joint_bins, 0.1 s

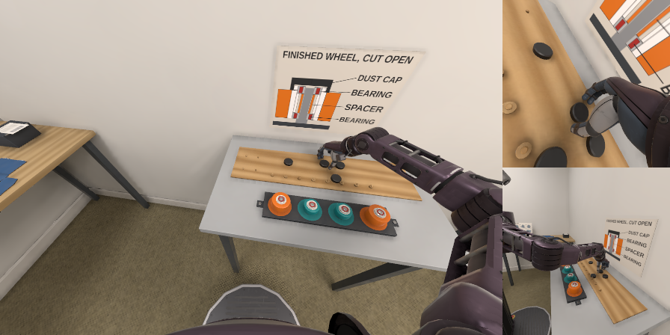R joints 71 59 -80 83 78 -46 5, 582 -289 883, 0 0 -100, 94 35 0, 47, tips 13 10 105, 20 69 105, 5 69 105, -8 34 55, -18 33 50. Torso joints 642. Base. Camera 129 -2 1361, 66 1 -75, 1 -100 0

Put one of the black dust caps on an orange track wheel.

128 128 128 128 128 128 128 147 128 128 128 128 128 128 128 128 128 128 128 128 128 128 128 128 128 128 128
